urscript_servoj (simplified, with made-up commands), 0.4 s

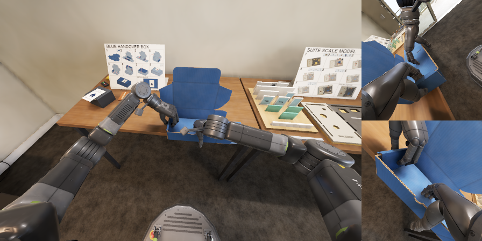R joints 67 32 -77 114 35 -82 67, 470 -57 818, -2 -1 -100, 98 20 -2, 81, tips 15 -1 124, 21 94 125, 4 95 125, -12 95 122, -28 95 107. L joints 58 24 -40 80 82 -88 -55, 517 88 846, 1 -5 -100, 6 100 -5, 6, tips 16 -34 125, 23 -55 123, 6 -54 123, -10 -43 56, -22 -42 52. Torso joints 239. Base. Head 4 43. Camera 119 6 1325, 67 5 -74, 6 -100 -1
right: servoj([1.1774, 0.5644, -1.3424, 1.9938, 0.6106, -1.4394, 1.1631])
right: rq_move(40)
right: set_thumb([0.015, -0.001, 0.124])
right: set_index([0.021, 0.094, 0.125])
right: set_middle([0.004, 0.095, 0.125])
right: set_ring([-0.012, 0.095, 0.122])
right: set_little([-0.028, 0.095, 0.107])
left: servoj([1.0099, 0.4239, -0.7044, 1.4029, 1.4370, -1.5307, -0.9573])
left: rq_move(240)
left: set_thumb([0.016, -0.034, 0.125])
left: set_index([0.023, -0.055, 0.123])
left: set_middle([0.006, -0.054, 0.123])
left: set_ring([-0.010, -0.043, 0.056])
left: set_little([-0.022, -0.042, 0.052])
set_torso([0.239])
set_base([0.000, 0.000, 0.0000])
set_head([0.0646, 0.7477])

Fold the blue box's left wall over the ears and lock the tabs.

right: servoj([1.1676, 0.5612, -1.3487, 1.9694, 0.6461, -1.4361, 1.1499])
right: rq_move(48)
right: set_index([0.021, 0.093, 0.125])
right: set_middle([0.004, 0.089, 0.128])
right: set_ring([-0.012, 0.096, 0.122])
right: set_little([-0.028, 0.096, 0.106])
left: servoj([0.9795, 0.4315, -0.6395, 1.3949, 1.5141, -1.5080, -0.9901])
left: rq_move(255)
left: set_thumb([0.021, -0.074, 0.104])
left: set_index([0.021, -0.042, 0.117])
left: set_middle([0.005, -0.041, 0.115])
left: set_ring([-0.010, -0.043, 0.055])
left: set_little([-0.022, -0.042, 0.051])
set_base([0.000, 0.000, 0.0001])
